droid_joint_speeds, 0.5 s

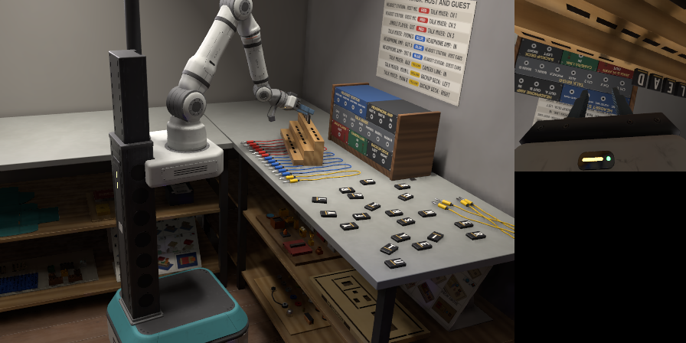R joints -15 30 132 36 -50 -30, 626 48 183, 88 -23 -42, 11 95 -29, 44. Torso joints 519. Base. Camera -636 -1766 796, 46 81 -38, 88 -48 3

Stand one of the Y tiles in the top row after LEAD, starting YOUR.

[0.88, -0.08, 0.20, -1.32, 0.06, -0.57, 0.60, 0.000, 0.000, 0.000, 0.000]
